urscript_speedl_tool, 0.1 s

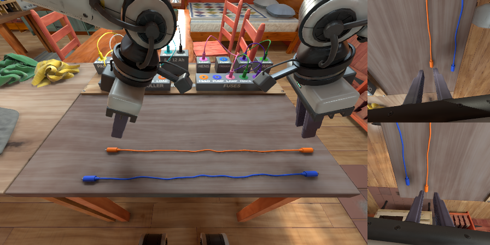R 301 274 224, 45 89 1, 7 -5 100, 25. L -162 277 226, -46 89 2, 5 5 -100, 25. Base. Head 0 49. Camera 378, 0 75 66, 100 0 0

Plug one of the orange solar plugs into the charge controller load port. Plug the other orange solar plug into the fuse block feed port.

speedl(in_tool([0.002, -0.017, 0.127, 0.01, -0.21, -0.23]), a=5) # right
rq_move(206) # right
speedl(in_tool([0.028, 0.009, 0.099, 0.03, -0.25, 0.24]), a=5) # left
rq_move(206) # left
set_base([0.000, 0.000, 0.00])
set_head([0.00, 0.00])
